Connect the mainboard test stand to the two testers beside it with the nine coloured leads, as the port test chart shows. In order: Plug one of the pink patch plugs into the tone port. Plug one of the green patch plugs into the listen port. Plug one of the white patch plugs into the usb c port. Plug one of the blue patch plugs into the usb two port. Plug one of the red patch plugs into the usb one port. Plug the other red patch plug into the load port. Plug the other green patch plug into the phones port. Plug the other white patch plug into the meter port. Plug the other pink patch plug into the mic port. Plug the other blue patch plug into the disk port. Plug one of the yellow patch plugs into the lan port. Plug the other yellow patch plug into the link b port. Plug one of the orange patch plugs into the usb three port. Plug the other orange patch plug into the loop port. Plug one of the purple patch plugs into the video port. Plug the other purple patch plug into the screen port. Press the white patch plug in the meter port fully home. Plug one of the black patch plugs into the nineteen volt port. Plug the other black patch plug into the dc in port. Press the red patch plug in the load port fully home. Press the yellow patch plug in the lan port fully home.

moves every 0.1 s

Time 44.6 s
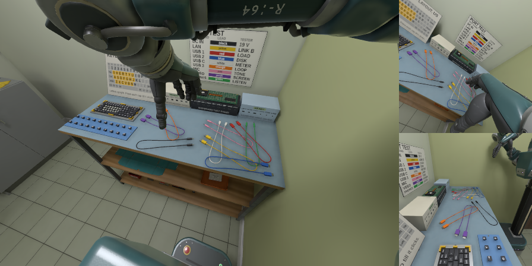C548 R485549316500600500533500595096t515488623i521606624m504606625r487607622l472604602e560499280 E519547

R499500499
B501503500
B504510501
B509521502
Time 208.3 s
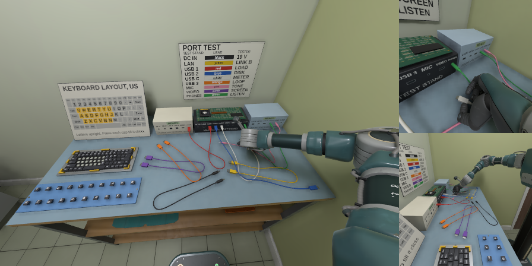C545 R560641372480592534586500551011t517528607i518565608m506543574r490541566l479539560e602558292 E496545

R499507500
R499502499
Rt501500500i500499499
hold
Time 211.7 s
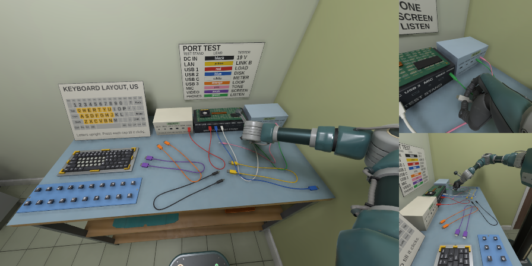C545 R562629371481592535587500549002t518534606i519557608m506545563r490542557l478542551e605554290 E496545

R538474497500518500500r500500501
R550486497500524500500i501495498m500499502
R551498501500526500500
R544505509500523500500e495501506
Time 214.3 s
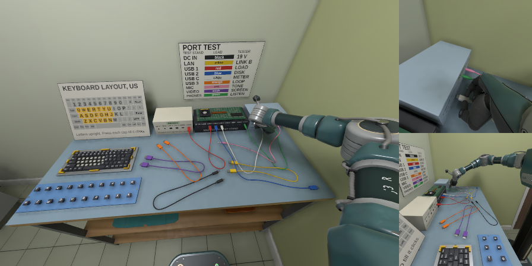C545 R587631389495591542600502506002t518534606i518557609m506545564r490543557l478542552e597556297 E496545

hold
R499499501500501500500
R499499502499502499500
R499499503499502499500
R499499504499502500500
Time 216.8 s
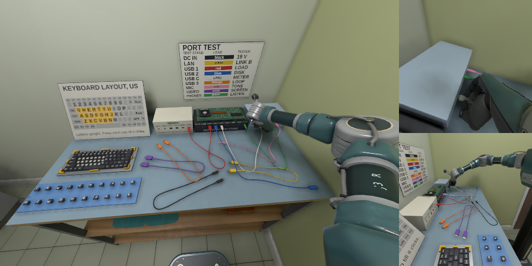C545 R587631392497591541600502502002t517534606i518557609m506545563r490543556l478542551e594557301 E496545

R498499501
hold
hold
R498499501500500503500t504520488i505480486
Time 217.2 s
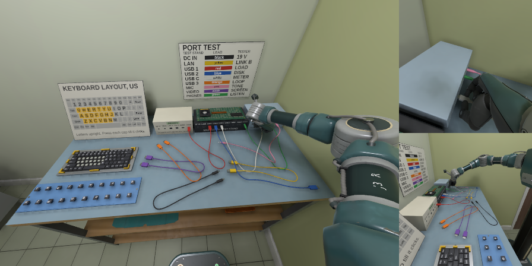C545 R587631392498591541600502502002t517534606i518557609m506545563r490543556l478542551e593557301 E496545

R498498502500500505500t504521487i505479485
R498498503500500498500
R498498503501501490500i505479484
R497499503500501497500
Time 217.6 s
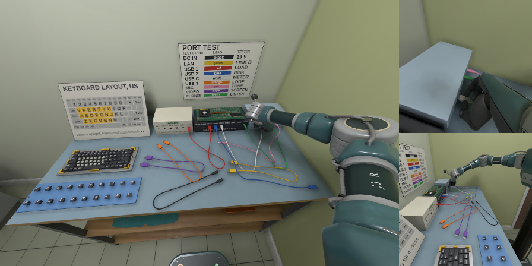C545 R587631392501591541600499501001t516534606i518557609m506545563r490543556l478542551e592557302 E496545

R498498503500500507500
R499498503501500502500
R498498504501500492500
R497498504500500497500
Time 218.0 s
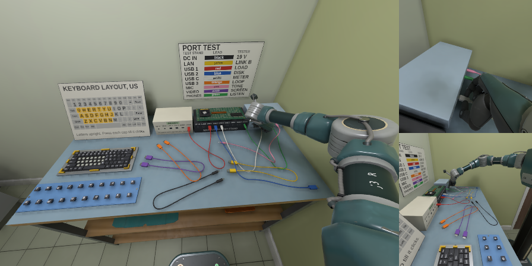C545 R587631393501591541600498500001t516534606i518557609m506545563r490543556l478542551e591557302 E496545

R498498504500500508500
R499497504501501506500
R498497504501501498500
R497498504500500495500
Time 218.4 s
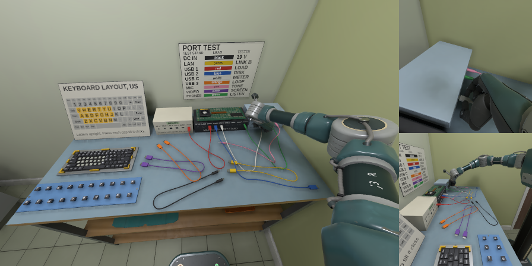C545 R587631393499591541600502499001t516534606i518557609m506545563r490543556l478542551e592558302 E496545

hold
hold
hold
R499497504501500504500
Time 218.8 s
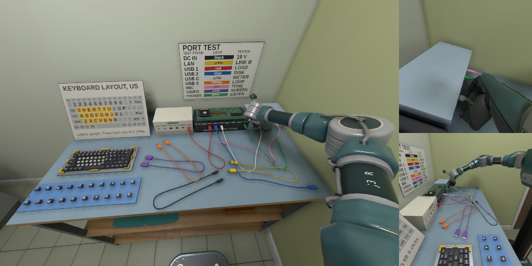C545 R587631393501591540600500499001t516534606i518557609m506545563r490543556l478542551e591558303 E496545

R499497505501500506500
R499497505500500498500
R499497505500500490500
R498498505500500497500
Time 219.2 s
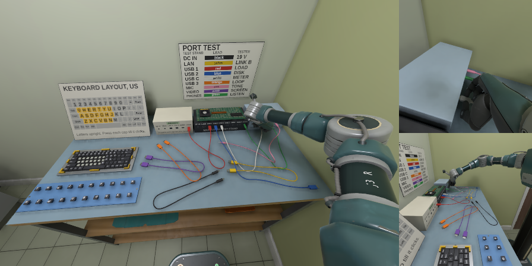C545 R587631394503591540600497499001t515535606i518557609m506545563r490543556l478542551e590558304 E496545

R498497505501500508500
R498497504501500503500e498497502
R498497504500499492500
R498498504500499493500
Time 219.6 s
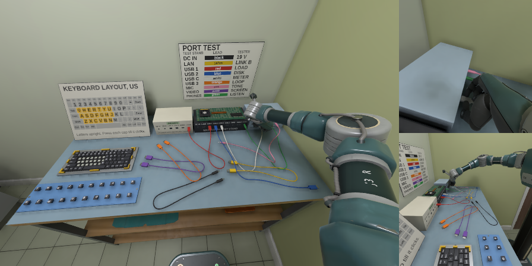C545 R587631394501591541600500498001t514535606i518557609m506545563r490543556l478542551e589557304 E496545

R498498504501500502500
R498497503501500505500
hold
R498498503
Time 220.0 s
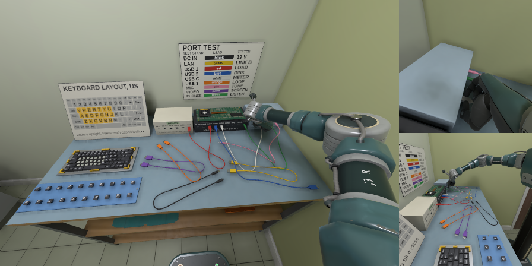C545 R587631395501591541600499499001t515535606i518557609m506545563r490543556l478542551e590557304 E496545

Rt507521487i505479484
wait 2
R499498500500497500500t504511494i502488493
R500498497500495500500t499500500i500499500
R500499497500496500500t500499500i500501500
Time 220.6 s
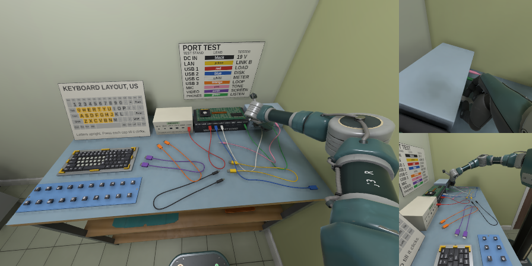C545 R587631394500591541600500502001t515535606i518557609m506545563r490543556l478542551e591557302 E496545

R499499498500498500500t500498500i500502500
R499499498t500497500i500502499
R499499497501500500500t500497501i500503500
R499499493503501500500t500498500i500503500
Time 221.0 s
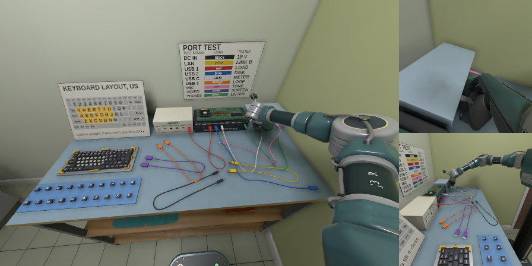C545 R587631393499591541600500504005t515532606i518559609m506545563r490543556l478542551e592556301 E496545

R499500488505502500500t501500500i500503500m500499503r500498502l500499501
R498506484507503500500t502501499i500502499m500499507r500499503l501497503
R498511485507503500500t502501500i500500499m500498507r500498507l501498505
R498510490504502500500m500500506
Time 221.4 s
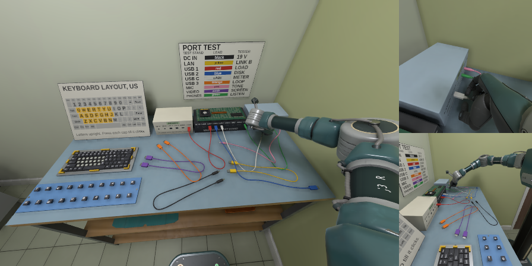C545 R587633389500587549600500500007t516531606i518563608m506543569r490541560l478539554e596557298 E496545

Rm500500504r500500504
Rt501500500m500501504r500500502l500500502
Rm500501503r500500502
Rm500501503l500500502
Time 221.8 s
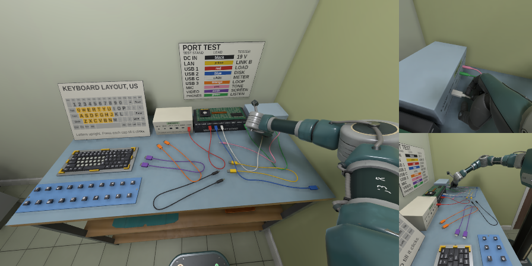C545 R587634388501587549600500500006t517532606i518562608m506544574r490541564l478539558e596558298 E496545

Rl501500502
Rt500503500i500497500m500500501r500499501
Rt500505500i500495500m500500499
Ri500495500
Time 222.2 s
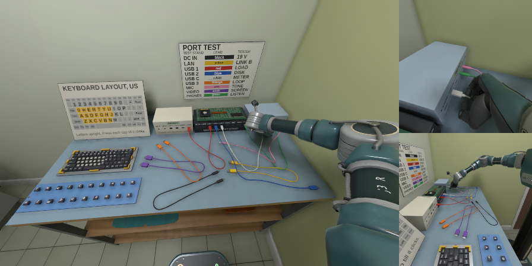C545 R587634388500587549600500500003t517534606i518560608m506544575r490540566l479539560e596558298 E496545

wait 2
Rt500501500
Rt501500499i501496498r500500499l500500499
Rt500499500i500499500r500501500l500501500
Rt500501499i500497499r500501500l500501500
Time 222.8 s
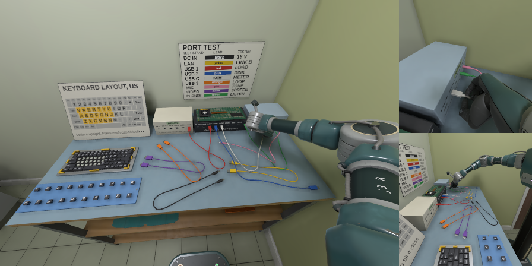C545 R587634388500587549600500500000t518537606i519555608m506544574r490541566l479539559e596558298 E496545

Rt500506497i501494497m500500498r500500498l500500498
Rt500501500i500499500m500500501r500499500l500499500
Ri500503501
Rt499498502i499504501
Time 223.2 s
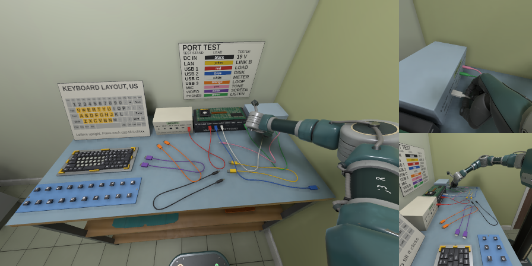C545 R587634388500587549600500500000t518538606i519556608m506543574r490540566l478539559e596558298 E496545

R499496499501499500500t500499501
R500494500501498500500i500501500
R500493501i500499500
R500495502i500499500
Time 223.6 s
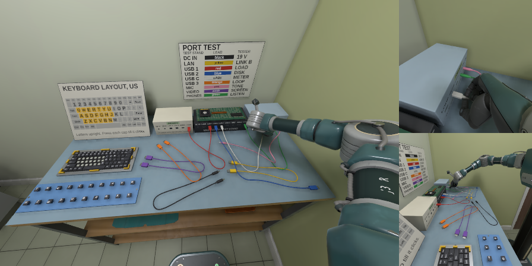C545 R587632388499587550600500501000t518538606i519557608m506544575r490540566l478539559e597557297 E496545

R499497503
R498498504500502500500
R497498504500503500500
R497498505500503500500
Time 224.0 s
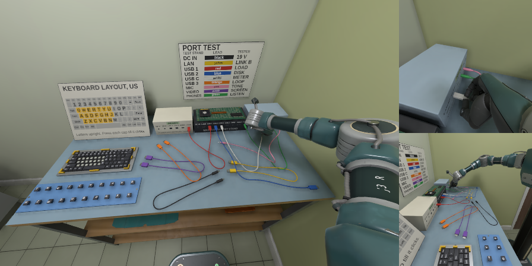C545 R587632390501587550600500499000t516538606i518557608m506544575r490540566l478539559e596557299 E496545

hold
R498498504
Rt504499502
Rt505499502
hold
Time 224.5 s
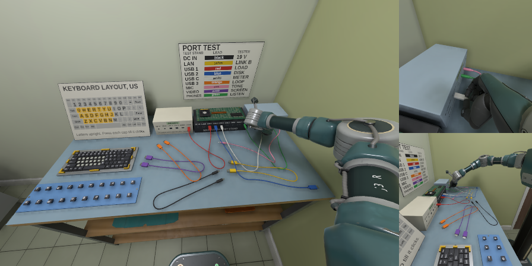C545 R587632390501587549600500498000t515538605i518557608m506544575r490540566l478539559e595558300 E496545

R499498501501499500500t506499502i500499499
R499498499501497500500
R500498498500496500500t506499502i500498499
R500498497500496500500t506499502
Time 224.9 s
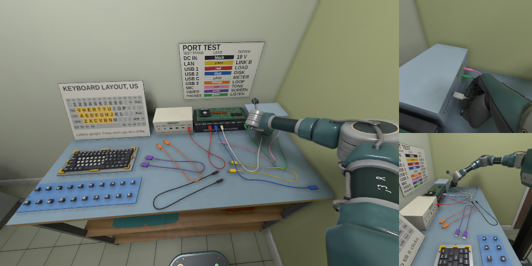C545 R587632389500587550600500501000t517538606i519556608m506544575r490540566l478539559e596557298 E496545

hold
hold
hold
R499498499t503496501i500503500
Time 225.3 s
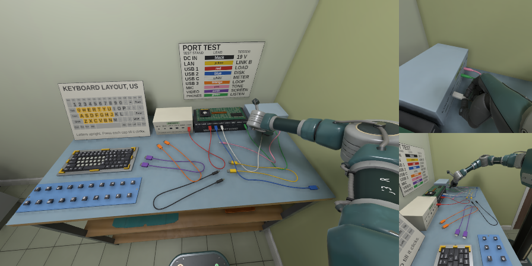C545 R587632389499587550600500503000t519538607i519556608m506544575r490540566l478539559e597557297 E496545

R499499498t503490502i499508500
Rt503489502
R499498499t500493500
R499490498t497500498i500501500
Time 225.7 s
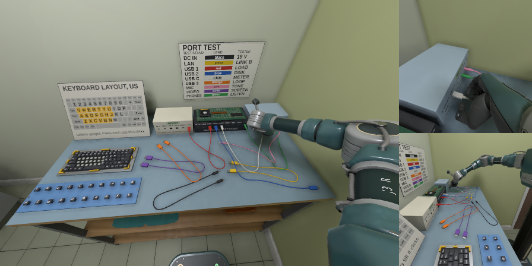C545 R587632388499587550600500503011t522528608i518563608m506544575r490540566l478539559e598557297 E496545

R499480495500499500500t496503498
R493474487499494500500
R486474480497488499500
R475483475495477498500
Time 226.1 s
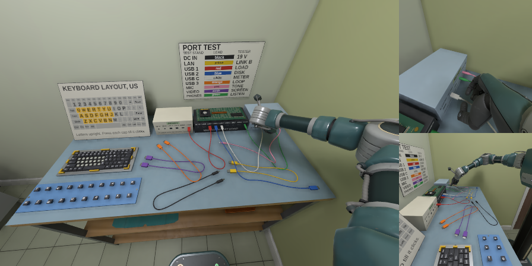C545 R584623384495588548599500511008t518530606i518563608m506544575r490540566l478539559e602553292 E496545

R465493475493468498500
R460499475492464497500e514493482
R459499475493463496500e511493485
R458499475494463496500
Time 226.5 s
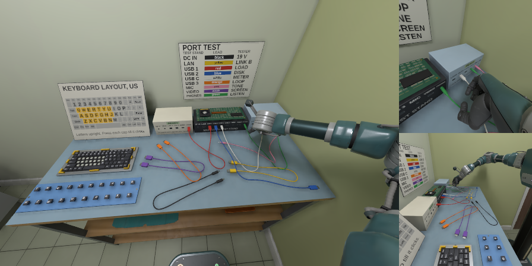C545 R571622375481592534587499550008t518531606i518563608m506544575r490540566l478539559e609549285 E496545

R459499475494464495500
R461500476495466494500
R464500479496469494500
R474505485497478496500
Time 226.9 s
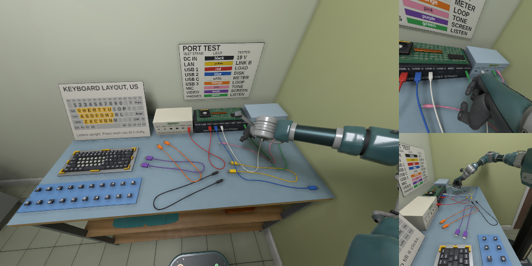C545 R553623363476596514547499588008t518531606i518563608m506544575r490540566l478539559e611549282 E496545

R485509491499487498500
R494508495
R498503497500498500500
hold
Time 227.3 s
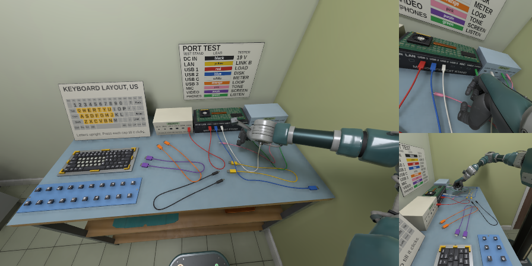C545 R549626361476597509536500593008t518531606i518563608m506544575r490540566l478539559e611550282 E496545

hold
hold
R498507503500499500500i500499500
R496516507500498500500t500504498i500496498m500500498r500501499l501501499e493501510
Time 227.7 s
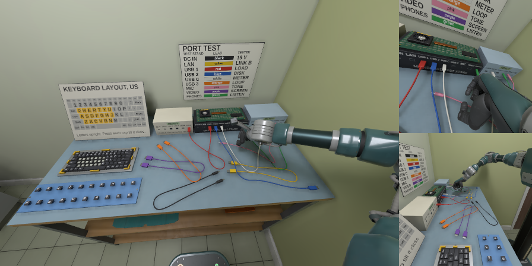C545 R549628362476597509535500594007t518531606i518563607m506544575r490540566l478539559e610550283 E496545

R494524510500497500500t500501500i500499500m500500499r500501500l501500500e490505514
R493526511500496500500t501504498i501496498m500500498r500500499l500500499
R494526508500497500500t500499501i500501501m500500501r500500501l500500501
R496523506500498500500
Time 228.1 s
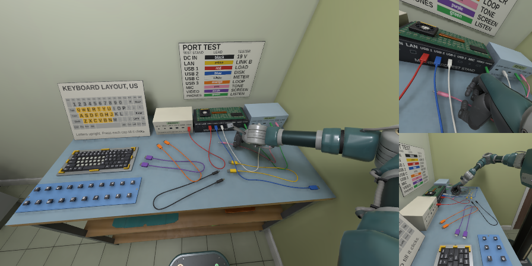C545 R546638366475597507531501595004t518533606i518561607m506543573r490540566l479539559e606552288 E496545

R498519502
R499513500
R499507499501500500500
hold
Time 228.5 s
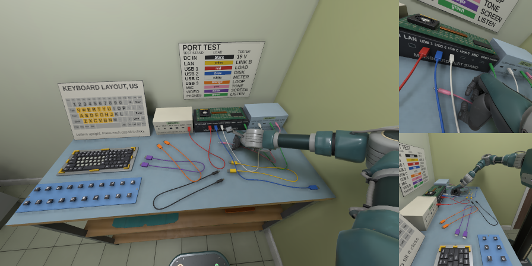C545 R546642367475597508530500595006t518532606i518562608m506543574r490540566l479539560e605555290 E496545

hold
hold
R499500499t500504501i500495501
R499499499i500495500
Rt500504500i501495500
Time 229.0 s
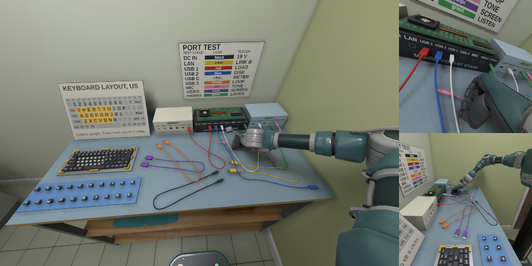C545 R546642367475597508530500595001t518535607i518558608m506543574r490540566l479539560e605555290 E496545

Ri501495500
Rt500502500i501495500
Rt500502500i500495500
Rt500502500i500495499
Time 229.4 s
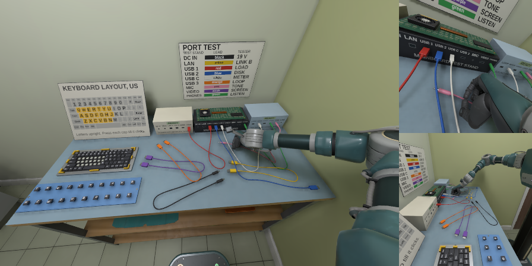C545 R546642366475597508530500595000t518537606i519552608m506543574r490540566l479539560e605555290 E496545

Rt500503500i501495499
Rt500504500i501495498
R500500498t500500499i500499499
R505498496500502500500t500506496i501493495m500500499r500500499l500500499
R512497493500504500500t501512493i502488492m500500497r500500497l500500497
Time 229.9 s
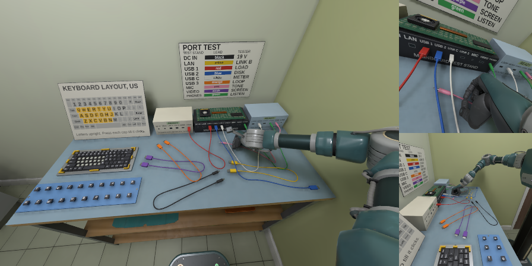C545 R546642366475597508530500595000t518537607i519552608m506543574r490540566l479539560e605555289 E496545

R519496489500507500500t502516490i504485489l501500497
R522497485500509500500t501512493i502489492m500500497r500500497
R522498483500511500500t500508496i501493495m500500497r500500497l501501497
R521500482500511500500m500500497
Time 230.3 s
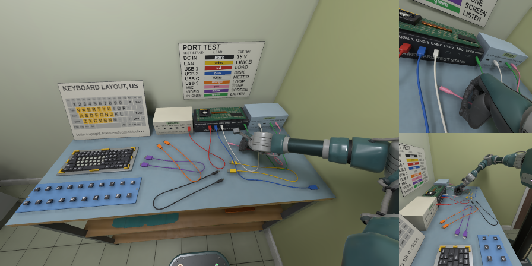C545 R556641361476597511542500591000t519538606i521551608m507544570r490540562l479540556e610555282 E496545

R519500482500509500500m500500497r500500497l500500498
R516500484500508500500m500500497r500500497l500500498
R509500490i497494496m500500497l500500498
Rm500500497r500501498l500501498
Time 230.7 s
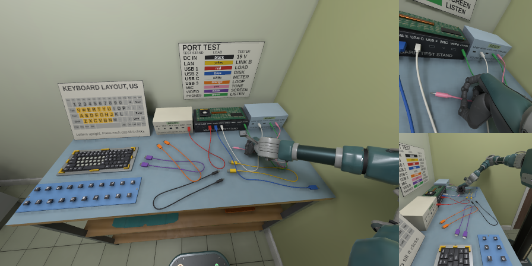C545 R562641355478596514552500585000t520537607i524550608m507544566r490540559l479540553e614556277 E496545

Rr500501498
R499500499m500501498l500501499
Rr499501499l500501499
Rm500501499
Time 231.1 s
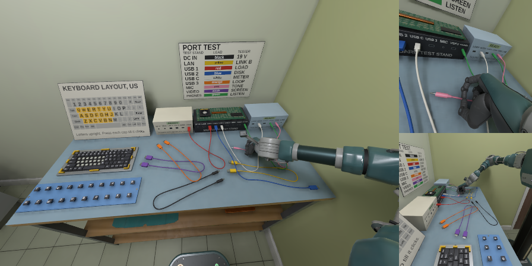C545 R563641355478597513552500585000t520537607i524550608m507544563r490541557l478541552e614556277 E496545

Rr500501499
Rr500502499
Rt498508496r500501499
Rt498504497i496498497m500499502r500500502l500499501
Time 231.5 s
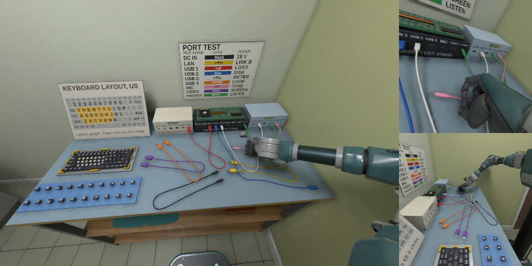C545 R563641355478597513552500585000t520537607i524550608m507545563r490543556l478542551e614556277 E496545

Rt498497499i495507499m500499506r500499503l500499503
Rt498492501i495513499m500499510r500498508l501497506
Rt499491501i497513500m500500509r500499505l501498507
Rt499494501i498508501
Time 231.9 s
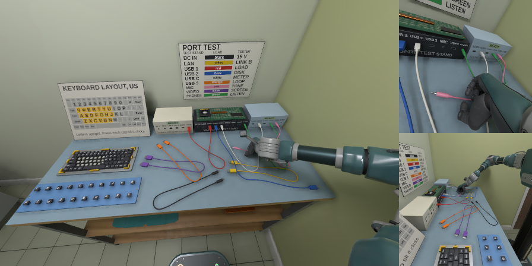C545 R563641355478597513552500585007t518531607i519562607m507543573r490541563l479539557e614556277 E496545

Rt500498499r500500502
hold
Rr500500502
Rr500500502
R499499499
R499498499r500499501
R499497499
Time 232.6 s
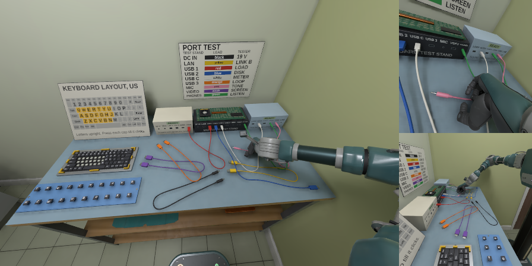C545 R562641355478597513552500585011t518529606i518565608m507544574r490541566l479539559e614556277 E496545

Re499497502
hold
hold
hold
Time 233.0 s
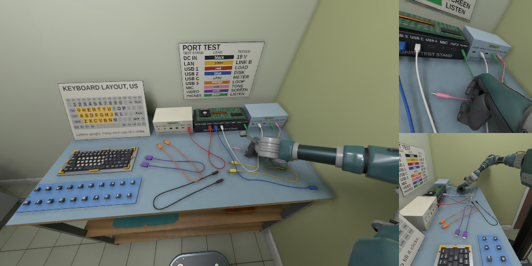C545 R562641355478597513552500585011t518529606i518565608m507544574r490540566l479539559e614555277 E496545

R495500500500498500500
R490499502500495500500
R487499503500492500500
R487499504500492500500
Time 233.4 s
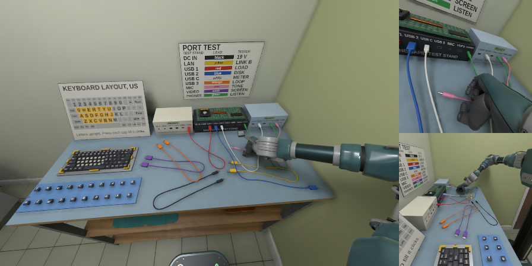C545 R559641356477597511545501589011t518529606i518565608m507544574r490540566l479539559e613555278 E496545

R487500503500492499500
R487499503501492500500
R486499503501492500500
R487500503500492500500
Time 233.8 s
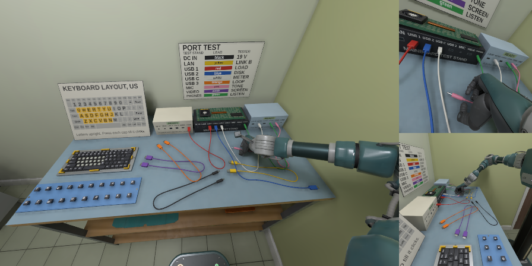C545 R554641358476597510536500593011t518529606i518565608m507544574r490540566l479539559e612555281 E496545

R488503503500494500500
R491506502500497500500
hold
hold
Rt500500501
